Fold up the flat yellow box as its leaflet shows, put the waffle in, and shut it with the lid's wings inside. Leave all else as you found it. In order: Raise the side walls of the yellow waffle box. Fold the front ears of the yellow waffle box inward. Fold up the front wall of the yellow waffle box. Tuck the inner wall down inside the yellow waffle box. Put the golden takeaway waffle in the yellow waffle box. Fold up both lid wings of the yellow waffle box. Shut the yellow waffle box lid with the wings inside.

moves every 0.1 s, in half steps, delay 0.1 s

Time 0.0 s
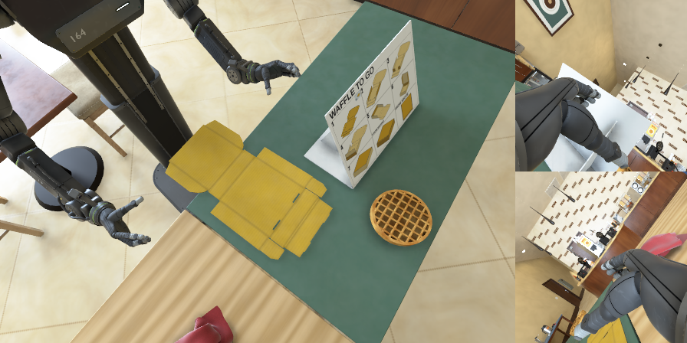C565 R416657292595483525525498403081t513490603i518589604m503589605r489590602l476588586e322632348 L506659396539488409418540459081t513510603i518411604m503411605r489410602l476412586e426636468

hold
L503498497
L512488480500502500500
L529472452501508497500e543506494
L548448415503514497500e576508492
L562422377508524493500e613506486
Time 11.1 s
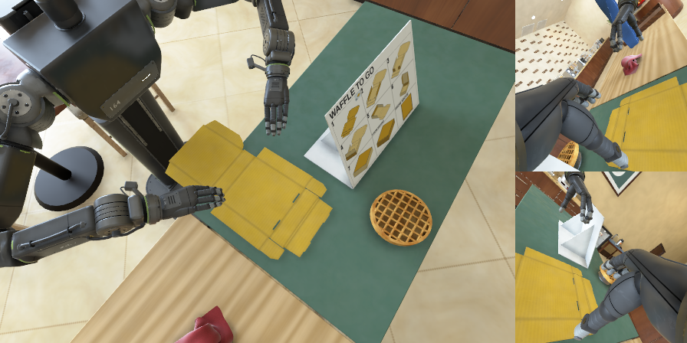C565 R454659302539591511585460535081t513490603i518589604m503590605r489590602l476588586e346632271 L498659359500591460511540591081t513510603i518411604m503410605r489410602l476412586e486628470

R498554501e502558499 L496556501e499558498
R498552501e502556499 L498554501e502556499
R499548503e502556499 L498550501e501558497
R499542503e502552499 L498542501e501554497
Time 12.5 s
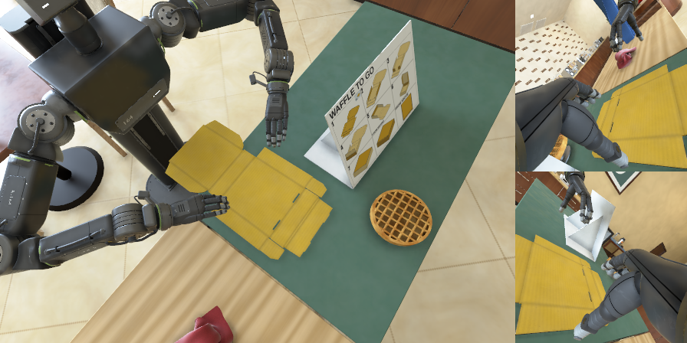C565 R454673302539591511585460535081t513490603i518589604m503590605r489590602l476588586e346649271 L498673359500591460511540591081t513510603i517411604m503420605r489416603l476414587e486644470

Li497500500m502535461r502543458l506552471
Lm502515471r502521460l504534461
Lr501505477l501510469
Lm500501496r500501495l500500486
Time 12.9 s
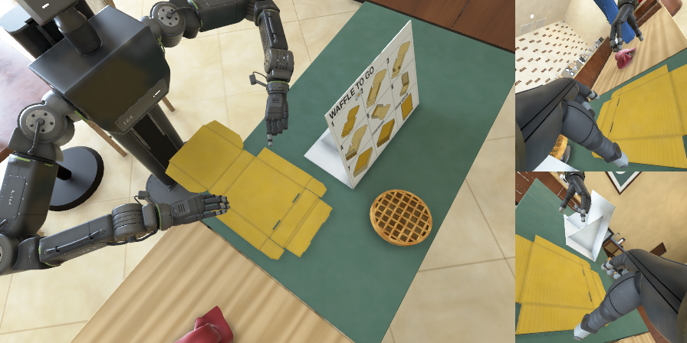C565 R454673302539591511585460535081t513490603i518589604m503590605r489590602l476588586e346649271 L498673359500591460511540591061t513510603i513411604m505463565r491467561l482468559e486644470

Lr500500498
Rm500498500 Lm500500499r500500498
Ri498500500m500483498r500489501l500497502 Lr500499497l500499499
Ri496500500m500460486r500467495l501480506
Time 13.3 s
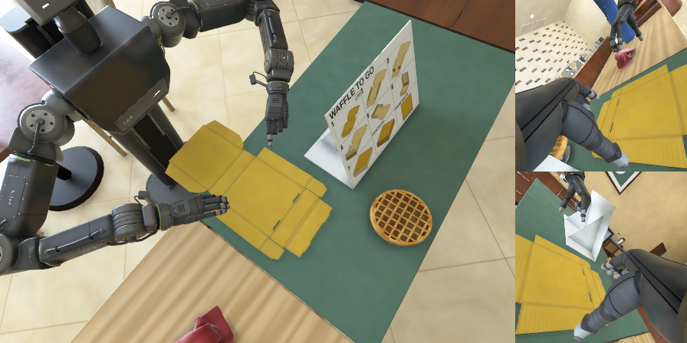C565 R454673302539591511585460535081t513490603i518589604m503588605r489590602l476588586e346649271 L498673359500591460511540591061t513511603i513411604m505463563r491467557l482468551e486644470

Ri496500500m501452466r501448474l505453495
Ri497500500m502465461r502457457l506448471
Rm502485471r502476462l504466461
Rr501495478
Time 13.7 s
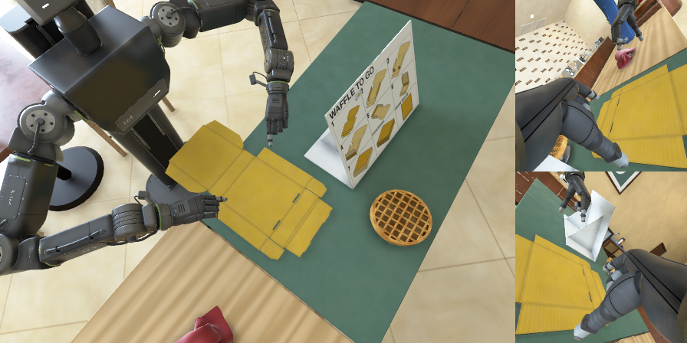C565 R454673302539591511585460535062t513490603i514589604m504540576r491539580l481543583e346649271 L498673359500591460511540591061t513511603i513411604m505463563r491466556l482467550e486644470

Rm500499496r501499494l500500488
Rt500501500i500499500r500500495l500501495 Lt500499500i500501500
R501508502499500503500t500506501i500494501m500500499r500500497 L502508499502500499500t500494501i500506501
R506522500t500509499i500489497 L505522496504498500500t500490499i500511497
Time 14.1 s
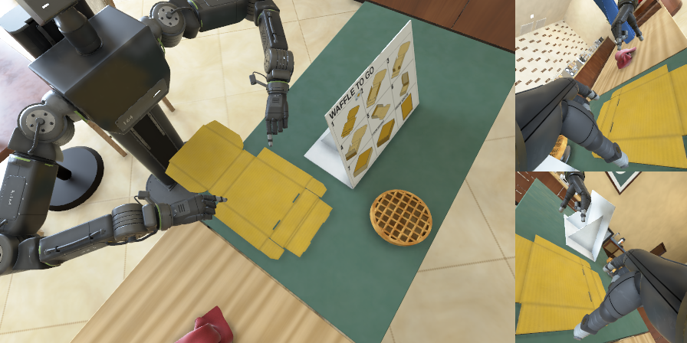C565 R455673302539592511585460535058t513491604i513587604m505536563r492534556l482533551e346649271 L498673359500592460511540591058t513509604i513413604m505463563r491466556l482467550e486645470

R512534498498502507500t500512494i500485489 L508534493506498500500t500488494i500515489
R516542496498502507500t500513488i500487487 L510542492509498501500t500487488i500513487
R516544498498502507500t500512491i499494495 L510544492508498499500t500489491i499506495
R516544498497502508500t500513497i500491499m500500498r500500498l501500498 L508544493508498499500t500488497i500509499m500500498r500500499l501500499
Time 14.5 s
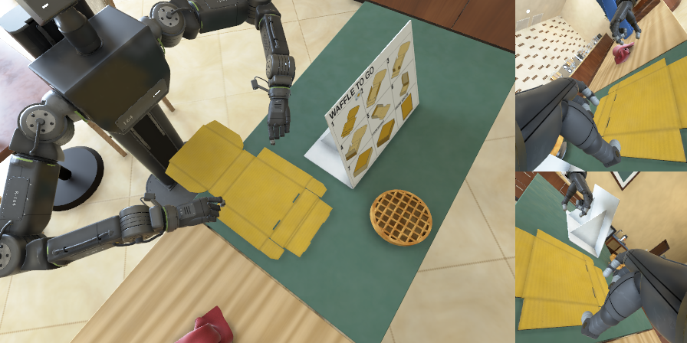C565 R456678302536593510586463535035t513505596i513570594m505537563r492534556l482533550e349651271 L499678358500593463510537592035t513494596i513430594m505463563r491466556l482467550e487646468

R514544499497502508500t500500498i500499498m500499500r500500499l501500500 L510544492508496499500t500499498i500501498m500501500r501500500l501500500
R514544499497502510500t500502498i501498499m500499500 L510544492509496501500t500497498i501502499m500501500
R516544498t501511497i502490497m500500499r500500499l500500499 L510544492509496501500t501489497i502510497m500500499r500500498l500500499
R516544496498502507500t500498498i500502498m500501500r500500501l500499500 L510544492508498499500t500503498i500498498m500499500r499500500l500501500
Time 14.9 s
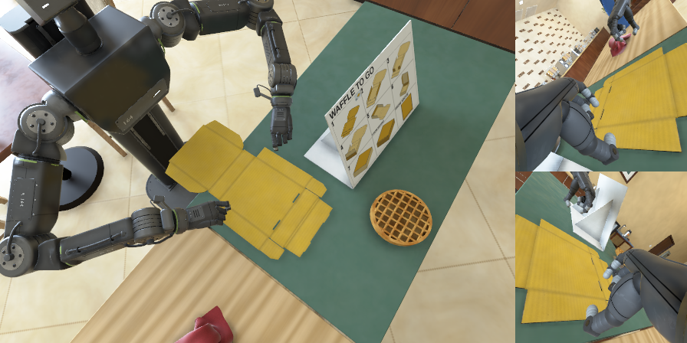C565 R459687301531595508588468534025t513513593i514565593m505536562r492534555l482533550e353655272 L501686356501595468508532594025t513487593i514434593m505464562r492466555l482467550e488650464

R516544496497502508500i499503498 L509542490508498499500i499497498
R516544498497502508500t499493498m500500501l500500501 L509544490508498499500t499507498m500500501r500500501l500500501
R516542498497502508500 L510544492508496499500
R516542498497502508500i500501500 L510544492508496499500i500499500
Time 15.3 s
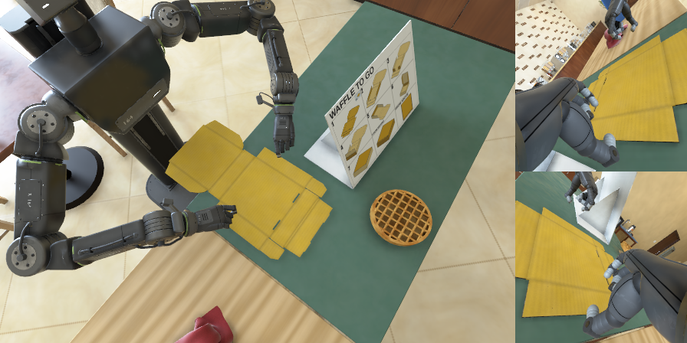C565 R462693300528596507590471534030t513510591i513568591m505537562r492534556l482532550e356657273 L503693355501596472507528596030t513490591i513432591m505463562r492466555l482467550e488652462

R512534498498502507500 L509532495506498500500
L503518497
hold
hold
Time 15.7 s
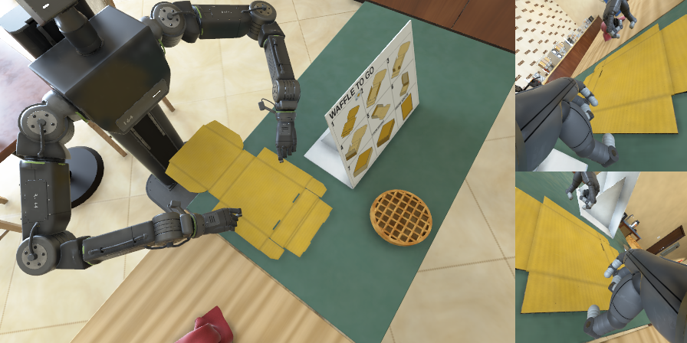C565 R464698300524597506591475533030t513510591i513569591m505537562r492534556l482533550e360660273 L504698354501597475506525597030t513490591i513431591m505463562r492466555l482467550e489655459

hold
Li505507504m499504503r500503504l502502504
Lm499500507r499499508l501499507
Li503507504m499496510r499498510l499498508
Li500508503m500495511r499496510l498498509
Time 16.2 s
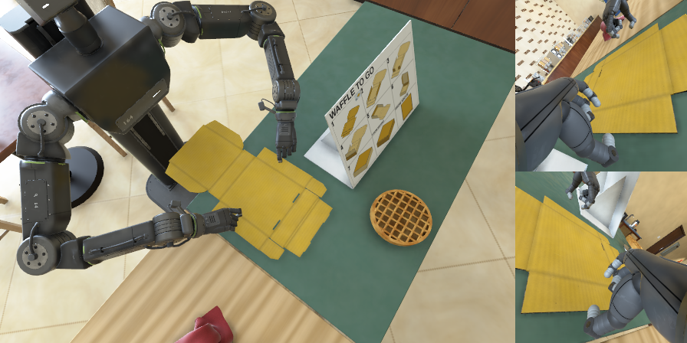C565 R464698300524597506591475533030t513510591i513569591m505537562r492534556l482533550e360660273 L504698354501597475506525597027t513490591i517436595m505466565r492468559l483468554e489655459

Li500506503m500494511r499495510l498496509
Li500503503m500492510r499494510l499495508
L498500501i500499503m499491510r500493510l500494508
Li500496503m500490509r500492509l500493508
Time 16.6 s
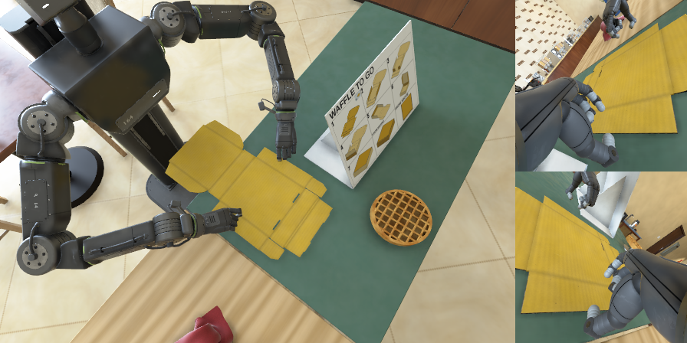C565 R464698300524597506591475533030t513510591i513569591m505537562r492534556l482533550e360660273 L504698354501597475506525597028t513490591i517443599m504457580r490461573l481463565e489655459

Li500496503m500489508r500491509l500492507
Li500495503m500488508r500490508l500491507
Li500495502m500487507r500489507l500492506
Li500495502m500486506r500487506l500494505
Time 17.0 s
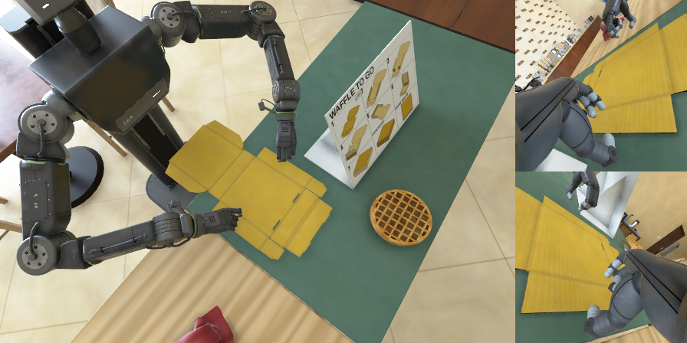C565 R464698300524597506591475533030t513510591i513569591m505537562r492534556l482533550e360660273 L504698354501597475506525597037t513490591i517437603m504443591r490450584l481454575e489655459

Li500495502m500487505r500489506l500495504
Li500495502m500490504r500492505l500496504
Ri505493504m500497504r500498505l501499505 Li500495501m500493503r500495504l500496503
Rm499501508r499502510l500502508 Li500495501m499494503r500495504l500496503
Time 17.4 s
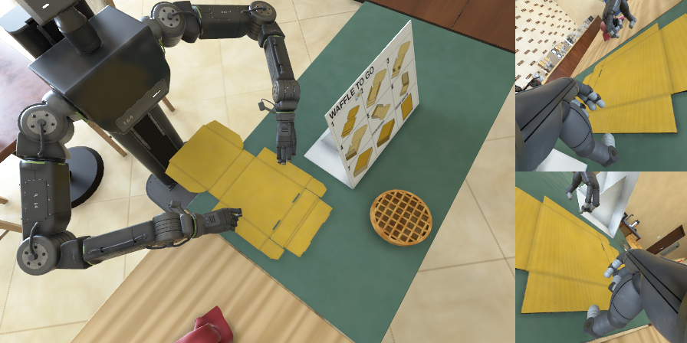C565 R464698300524597506591475533030t513510591i513569591m505537562r492534556l482533550e360660273 L504698354501597475506525597048t513490591i517430605m504428598r490438592l481447581e489655459

Ri503493504m499504510r499503510l499502508 Li500495501m499495503r500495504l500496503
Ri500492503m499505511r499504510l498503509 Li500495501m500495503r500495503l500497503
Ri500494503m500507510r499505510l498504508 Li500495500m500495503r500495503l500497503
Ri500497503m500508510r499506510l499505508 Li500494500m500495502r500495503l500496502
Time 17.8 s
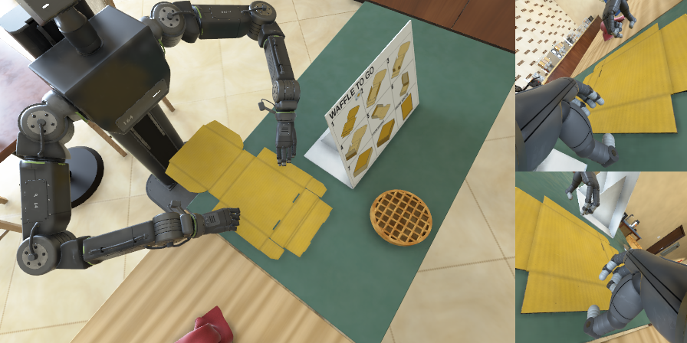C565 R464698300524597506591475533027t513510591i517561596m504539573r491536566l481534559e360660273 L504698354501597475506525597054t513490591i517425606m503422601r490432596l480443584e489655459

Ri500501503m500509510r500508510l500506508 Li500494499m500495502r500496503l500496502
Ri499503503m500510509r500509509l500507507 Li500495499m500494502r500495502l500495502
Ri499504503m500511508r500510508l500508507 Li500494499m500495502r500495502l500496502
Ri500505503m500512508r500511508l500509506 Li500497500m500495501r500494502l500496502
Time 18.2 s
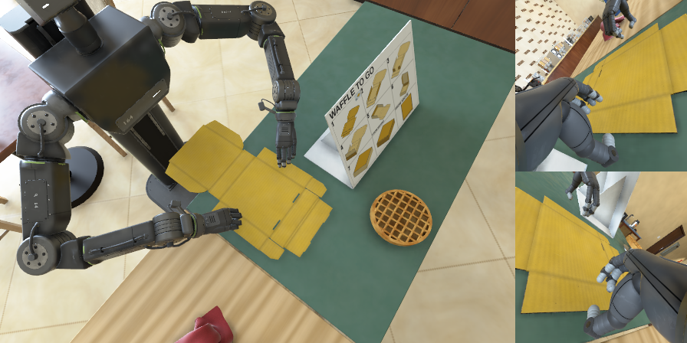C565 R464698300524597506591475533031t513510591i517559600m504548585r490544579l480541570e360660273 L504698354501597475506525597061t513490591i517418606m503416604r490427599l480438587e489655459

Ri500505502m500513507r500512507l500507505 Li500497499r500495502l500496501
Ri500505502m500514506r500511506l500505504 Li500497499m500498500r500495501l499495501
Ri500505502m499513504r500509505l500503504 Lr500494501l499495501
Ri500505502m500510504r500506504l500503504 Lr500494501l499495501
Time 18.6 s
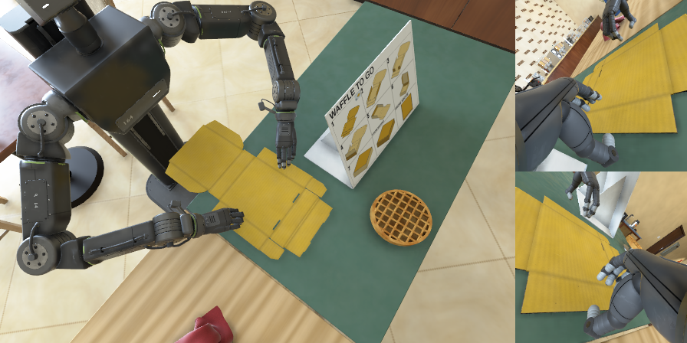C565 R464698300524597506591475533043t513510591i517567604m504566595r490559589l480550577e360660273 L504698354501597475506525597065t513490591i517414605m503411605r490419602l480432589e489655459

R498502501i500505501m500507504r500505504l500503504 L498502501r499494500l500496500
R498520501i500505501m500505503r500504504l500503503 L497520499r499495500l500495500
R497540499i500506501m500505503r500504504l500504503 L496538500500498500500l499495500
R497546499i500505501m500505503r500504503l500504503 L496546500l499496500
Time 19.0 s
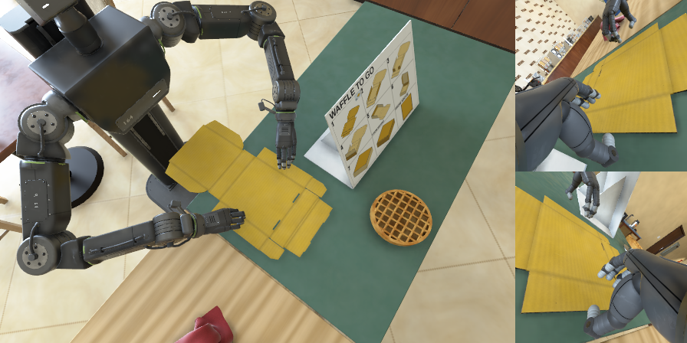C565 R464700300524597506591475533052t513510591i517573606m504575600r490566595l480554582e360661274 L504700354501597475506525597066t513490591i517411604m503411605r489411602l479425589e489656459

R497540499i500506500m500505503r500505503l500504503 L498540501l499495499
R498524501i500506499m500505502r500505503l500504503 L499524503l499495499
R498512501i500507499m500505502r500505503l500504502
Rm500506502r500505502l500504502 L498504501l499496499
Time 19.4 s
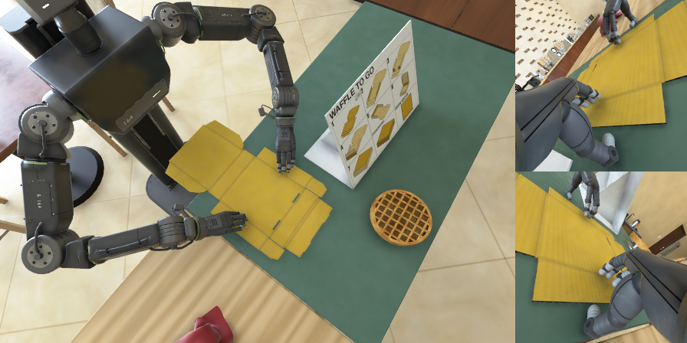C565 R464706300524597506591475533058t513510591i517581606m504581603r490572599l480559586e360663275 L504706354501597475505525597066t513490591i517411604m503411605r489410602l478419589e488658458

Ri500504500m500505502r500506502l500504502 Ll499495498
Ri501504499m500505501r500506502l500504502 Ll499495498
Ri501504499r500506501l500504502 Ll499496498
R501502504r500506501l500505501 L497500497l500498499
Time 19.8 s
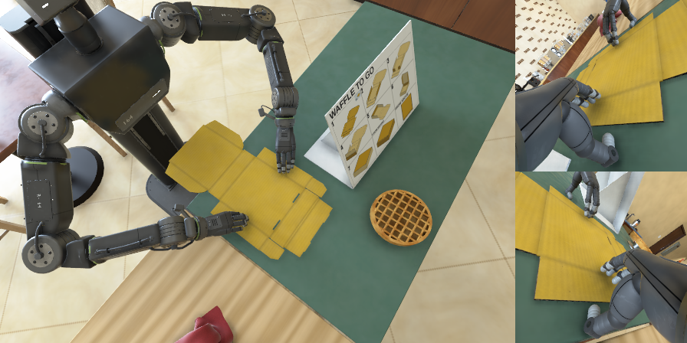C565 R464706300524597506591475533064t512510591i517587605m504588605r490579601l480565588e360663275 L504706354501597475505525597066t512490591i517411604m503411605r489410602l476413587e488658458

R506502510r500506501l500505501 L492502490
R510502515r500505501l500505501 L488502485
R511502517r499506500l499505500 L487502484
R499502520l499505500 L477502492
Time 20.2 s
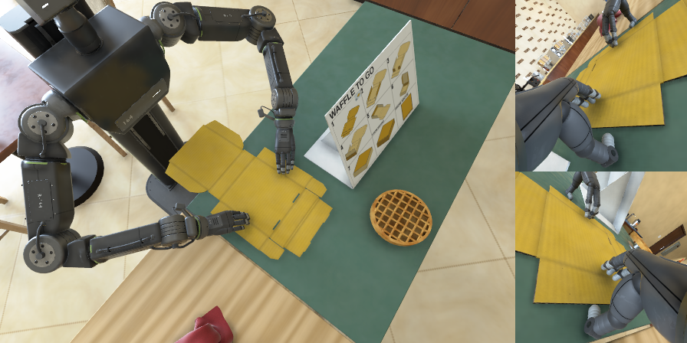C565 R465706301524597506591475533066t512510591i518589604m504589605r490586602l480571590e361663275 L503706353502597475505525597066t512490591i517411604m503411605r489410602l476412586e488658457

R476502520l499506500 L463502504
R454502524r500501500 L446502515
R438502528l499505499 L434502519
R434502528l499506498 L429502521
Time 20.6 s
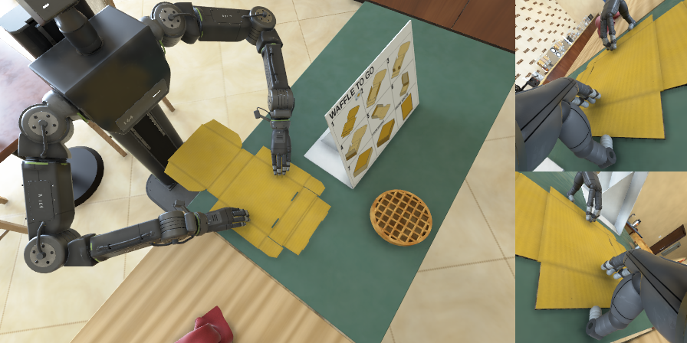C565 R462706303524597506591475533066t510510591i518589604m504589605r489590602l478577590e359663275 L499706353502597475506525597067t509490591i517411604m503411605r489410602l476412586e488658458

R434502528l499506498 L430502523
R436502527 L430502523
R434502528l500503499 L430502523
R434502528l499503499 L430502523
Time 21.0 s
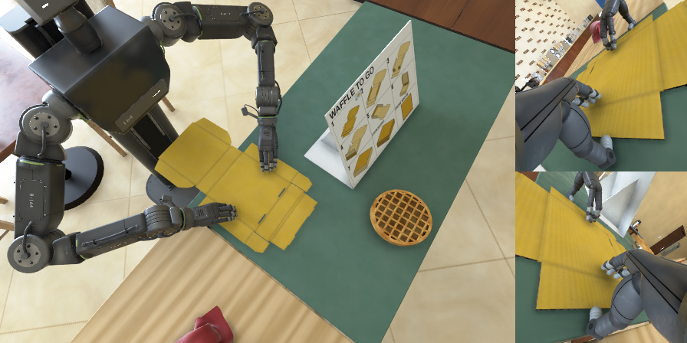C565 R452706307524597505591475533067t510510591i518589604m504589605r489590602l477584588e350662275 L489706357502597475506525597067t509490591i517411604m503411605r489410602l476412586e486658463

R432502529l499503498 L430500523e489498521
R434502528e448476503 L430500523
R434502528l500501499e448472503 L431502522
R442500521 L445500524
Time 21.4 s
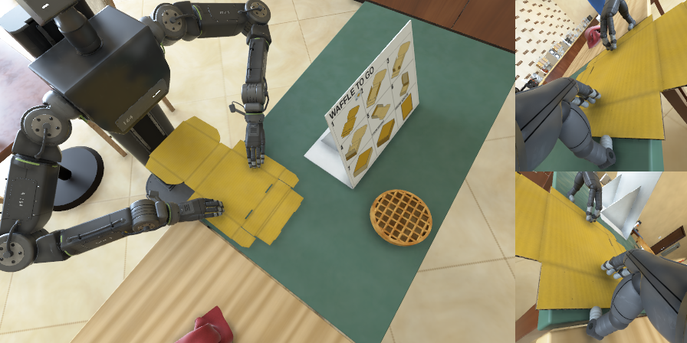C565 R441706311524597505591475533067t509510591i518589604m504589605r489590602l477585587e339658276 L477706361502597475506525597067t509490591i517411604m503411605r489410602l476412586e483658468

R455500507 L468500523
R457498506t503500500 L475498529501502502500
R448500520500496504500 L462500541504504500500
R446500532 L454500542504506500500
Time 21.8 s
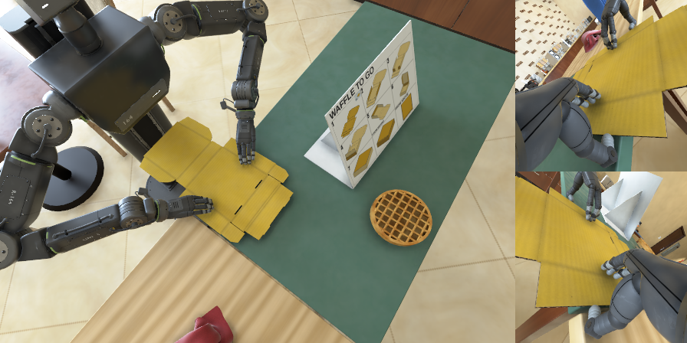C565 R434706313524597506591475533066t512510591i518589604m504589605r489590602l477585587e334654276 L472706364502597475506525597066t512490591i517411604m503410605r489410602l476412586e482657470

R460500529 L461500532
hold
R494500507501498502500
hold
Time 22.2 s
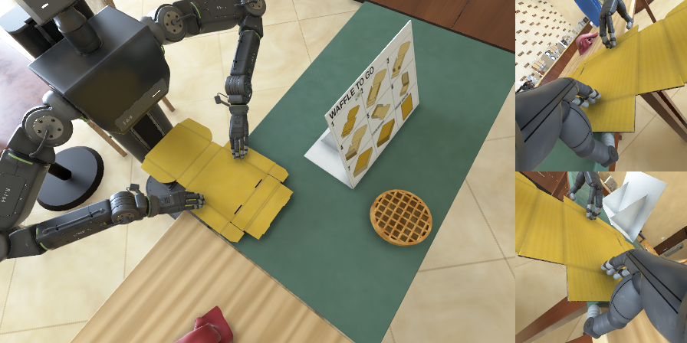C565 R427706317523597506591477535067t513510591i518589604m504590605r489590602l477585587e330652277 L466706369501597477508523597066t512490591i517411604m503410605r489410602l476412586e480654474

hold
hold
R499504503502500489500 L500504504489500500500
R500510506506500476500 L500510506478500500500
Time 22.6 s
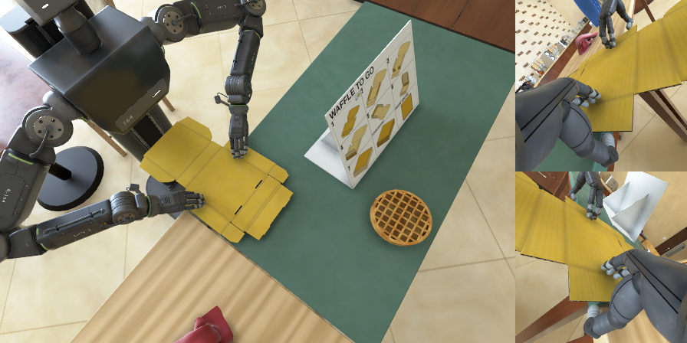C565 R427706317522597506591477535067t513510591i518589604m504590605r489590602l477586587e330652277 L466706369501597477508523597066t512490591i517411604m503410605r489410602l476412586e480654474

R501516508507498469500m499500500 L502516510468498500500
R502516512508498467500 L499516509467498498500
R510512520505502479500 L490512495476496499500
R519506527503508490500 L481506479491492499500
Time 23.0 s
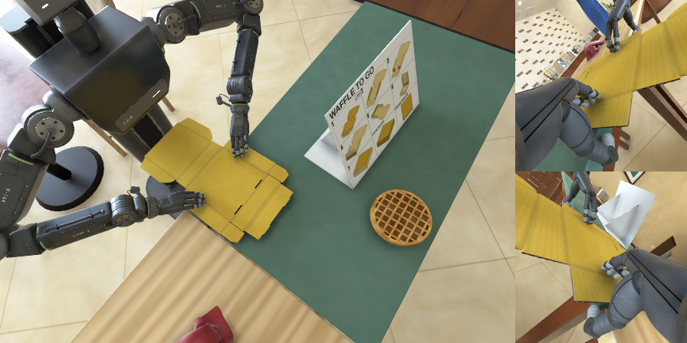C565 R428708318535593509587464535067t513510591i518589604m503590605r489590602l477586587e327653278 L466708370501593464507536593067t512490591i517411604m503410605r489410602l476412586e477654478

R519498522499510509500m501500500 L482498477509492501500
R515492516495506521500m501500501 L489490483522494500500
R509486507492502529500m501500500 L496486491529498502500
R505484507492500533500 L495484493533500502500
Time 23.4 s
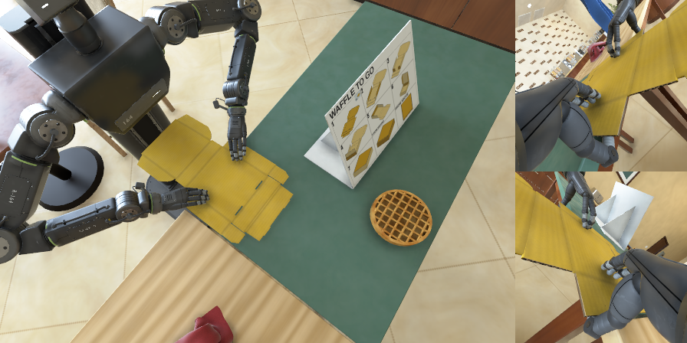C565 R431708321535593509588464531067t513510591i518589604m503590605r489590602l477586587e329659280 L464708367503593464504536593067t512490591i517411604m503410605r489410602l476412586e476659476

R505482507490500536500m500499500 L495484493537500503500
R506482510492500540500 L492482490542500503500
R510482513491502542500i499500500m500498501 L489480487545498504500i501500500m500501501
R514482518491504542500m500498502 L486480482543496505500m501502502
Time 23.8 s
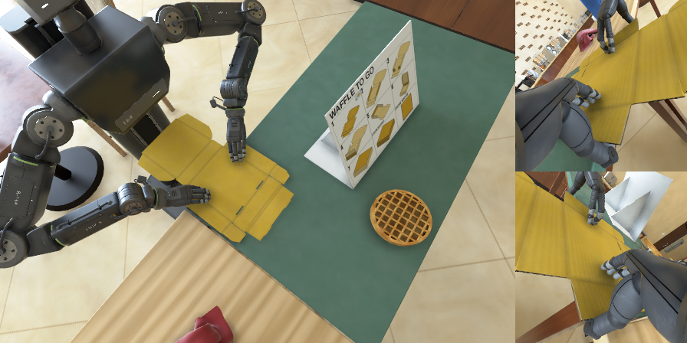C565 R431705321516599504593484532068t512509591i518589604m503590604r489590602l477587586e338661277 L464705366501599484503516599068t512491591i517411604m503410604r489410602l476412586e481661467

R514482520492506540500m501497503 L484482481540494504500m502502503
R518484523492510535500m503499503 L482484477536490503500m503502503
R521488526495518532500e595520497 L481488473529482504500m504501502e526524408
R524492529497524525500e594512498 L479492469523476504500e525514411
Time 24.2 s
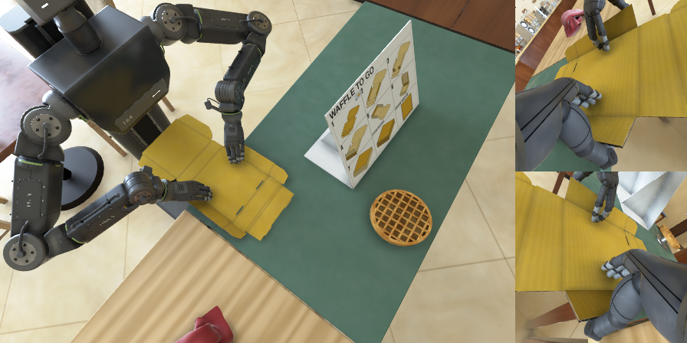C565 R433703324497600499596503528067t511508592i517589604m502586607r489590602l477587586e351665276 L462703364499600504499496600067t511492591i518412605m502413607r489410602l476412586e486665455

R520494524501526513500e567498495 L485494472511474502500e522500436
R518496514500524500500e538490494 L491496478500476500500e518490463
R524498495500518496500i501500500m500510495e519488495 L510496475495482498500m498494497e518480476
R534498478e517488493 L526498466m496493495e521472477
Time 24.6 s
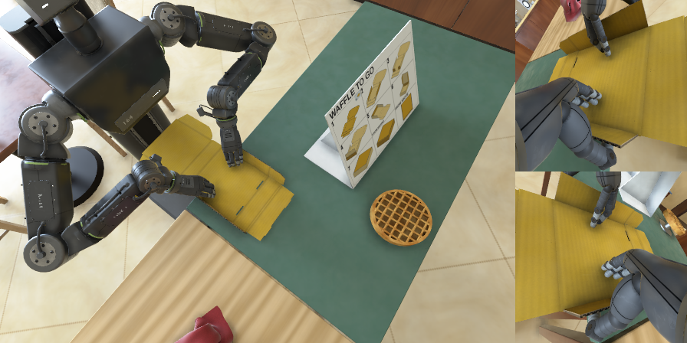C565 R435701327490600499598510517067t510508591i517589604m504586608r489590602l477587586e359664276 L460702361498599510487490599066t510492591i518412605m506413608r489410602l476412586e488665448

R545498465m498504496 L540498459497496499500m497496497
R549500461m499499500 L546500454m499500500
R551500459m500497502 L548500453m501502501
R547500460 L547500456m501502501
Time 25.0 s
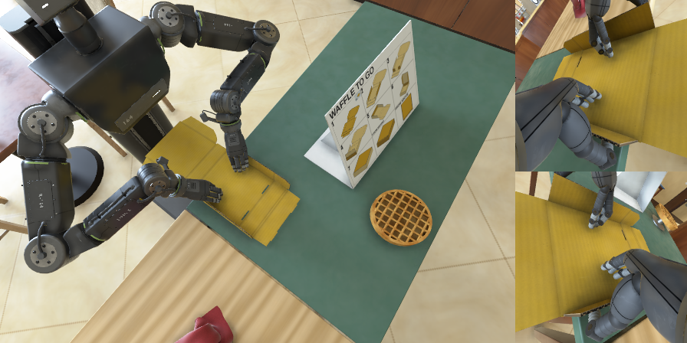C565 R442701321491600500599509513069t510508591i518589604m503592604r489590602l477587586e362662275 L467701354498600508483492598068t510491591i518412605m503409604r489410602l476412586e491661443

R536500471 L532498466498500501500
hold
L505500492
hold
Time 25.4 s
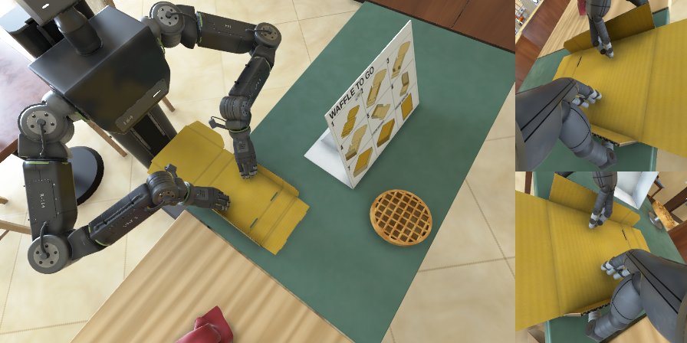C565 R448701317491600500599509513068t510508591i518589604m503590605r489590602l477587586e364662275 L472701349497600508483492598067t510491591i518412605m503410605r489410602l476412586e492661441

hold
hold
R501500504501498502500 L497496497487498499500
R500502504500492506500 L494494496476494499500
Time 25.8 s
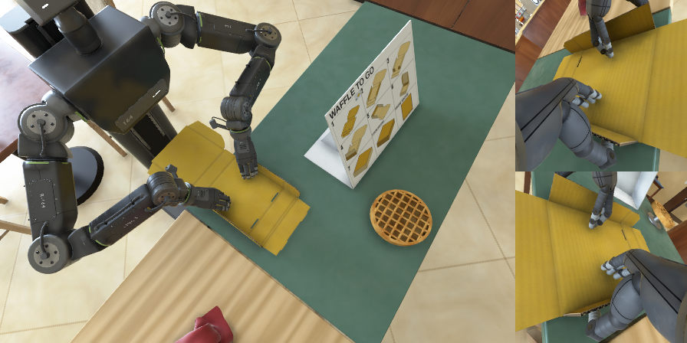C565 R448701316491600500599508512068t510509591i518589604m503590605r489590602l477587586e364662275 L472701349497600508483492598067t510491591i518412605m503410605r489410602l476412586e492661441

R500504504499488509500 L493492494465492499500
R500504504500486511500 L493492494463490497500
R500504504500486511500e523490498 L493492492461490498500
R500504504500488511500 L493494492461490498500
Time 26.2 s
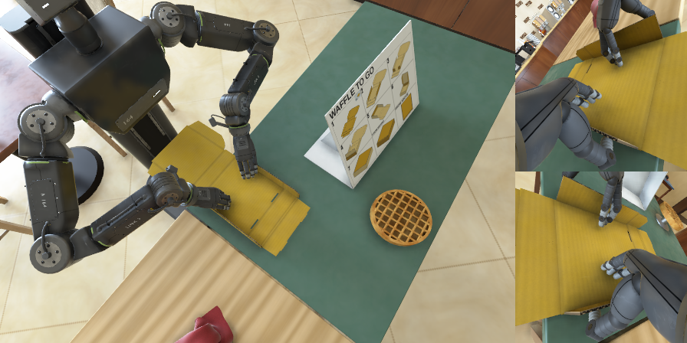C565 R448702317487599499597513518068t510509591i518589604m503590605r489590602l477587586e366661274 L472700348499600491479509597067t509491591i518412605m503410605r489410602l476412586e490663446

R500504504499492509500m501499500 L493494492459488499500
R499506503 L492496490460484501500
Rm504498502 L492498490458482501500
R499506503m506497503 L489500489460482501500
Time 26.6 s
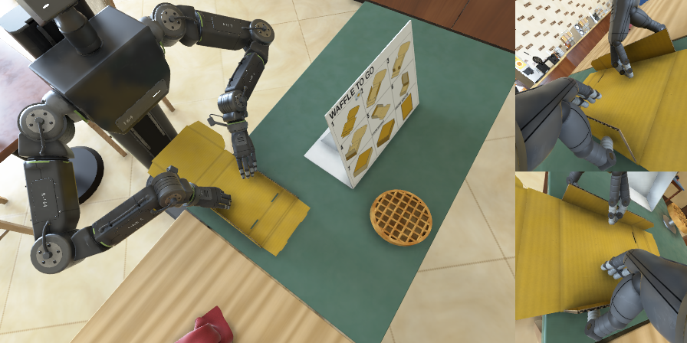C565 R448701317484599498596516522069t511508591i518589604m502591604r489590602l477587586e368660274 L471699346501595468472531591068t509492591i518412605m503410605r489410602l476412586e485668454

Rm507496503 L489504489464482501500
Rm508495503 L489512489470482501500
L491516493478486500500
R498508505501500504500 L493518494484490498500
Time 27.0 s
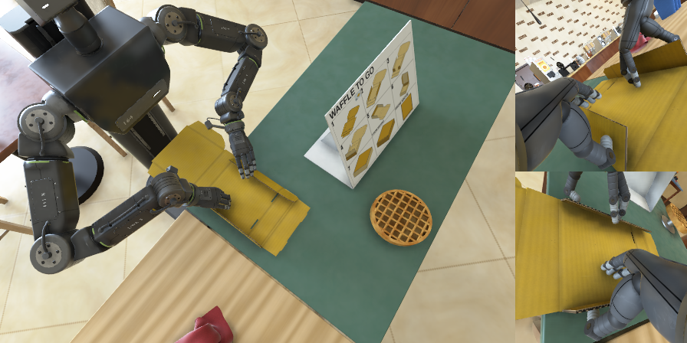C565 R448701316485599498596516522068t512508591i518589604m505590606r489590602l477587586e368660274 L470699344504588453465545582067t509490591i518412605m503410605r489410602l476412586e480673457

R500506506504504494500 L496516495490494497500
R502502506506510483500
R504500505509516473500e464506501
R504496505508520467500m492504496
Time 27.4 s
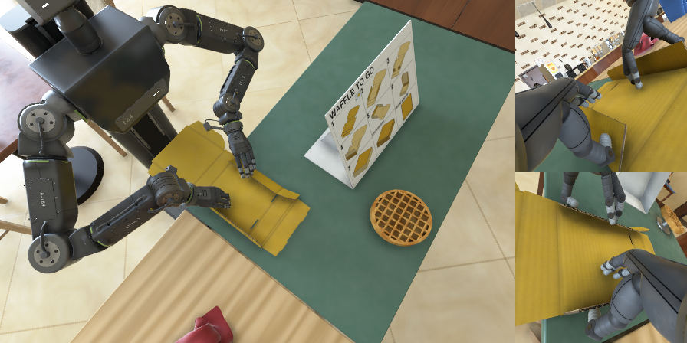C565 R448701317490599500598510519066t510509591i518588605m509587608r489590602l477587586e366660274 L470700345506586450463549579064t509488590i518412605m503410605r489410602l476412586e476677458

R507494506510520464500m493504497
R507492506509520462500m495503498
R507492506509520462500m500501500
R507492506509522462500
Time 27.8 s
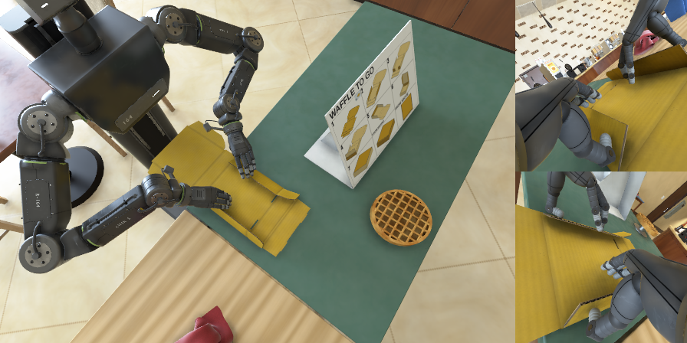C565 R450700318512599505599488507069t509508591i518588604m503590605r489590602l477587586e357663275 L470700344506586450463549579064t509488590i518412605m503410605r489410602l476412586e476677458

R505494509511520461500
R506494510511520461500
R507496512510518460500
R507498512511518461500
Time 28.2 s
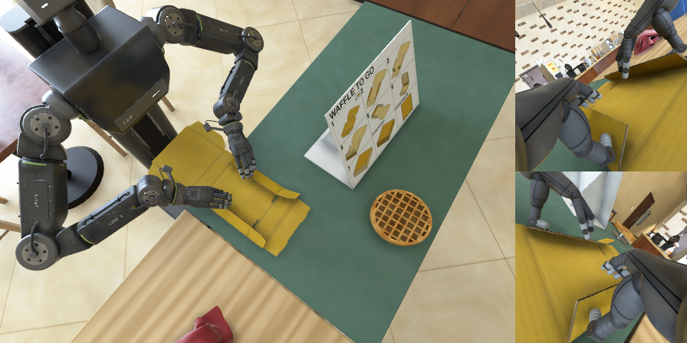C565 R451699319532594507595468496068t509509591i518588604m503590605r489590602l477587586e350667278 L470700344506586450463549579064t509488590i518412605m503410605r489410602l476412586e476677458

R507506512510518464500
R505512513508518471500
R504518511505514479500
R504522509503506486500
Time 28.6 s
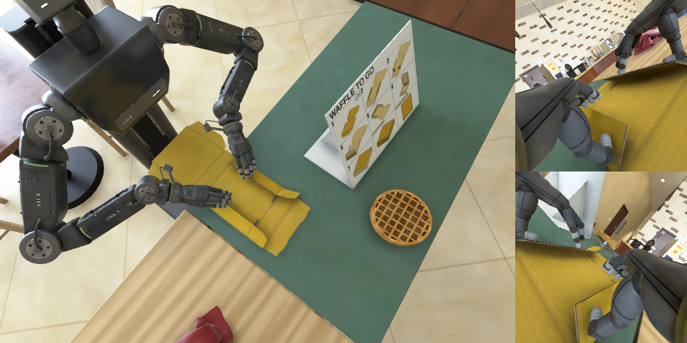C565 R452698320548588508588454486066t507511590i518588604m503590605r489590602l477587586e345674283 L470700344507586450463549579064t509488590i518412605m503410605r489410602l476412586e476677458

R505522507501502491500
hold
hold
hold
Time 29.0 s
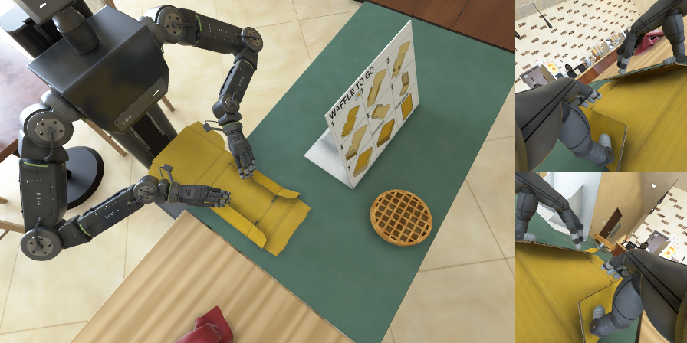C565 R451699320550586508586451486063t507513589i518588604m503590605r489590602l477587586e344675284 L470700344507586449463549579064t508488590i518412605m503410605r489410602l476412586e476677458

hold
hold
hold
R508504499498492507500 L502498499507506502500
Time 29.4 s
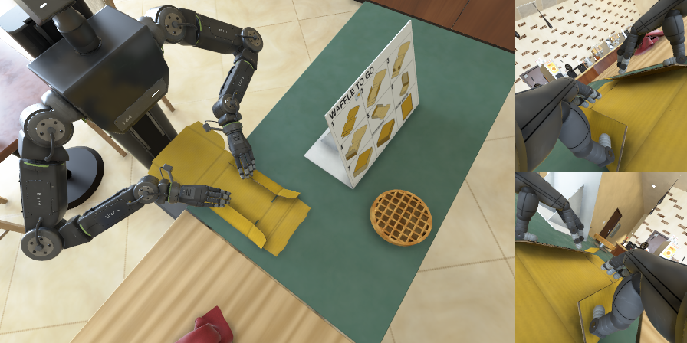C565 R452699320550586508586451486064t507513589i518588604m503590605r489590602l477587586e344675284 L470700344507586449463549579064t508488590i518412605m503410605r489410602l476412586e476677458

R505496496498482516500 L503488503516514502500
R499490492498476516500 L507484508516522502500
R491490488499472509500 L508484514511526502500
R484490487499470503500 L508488520504528500500
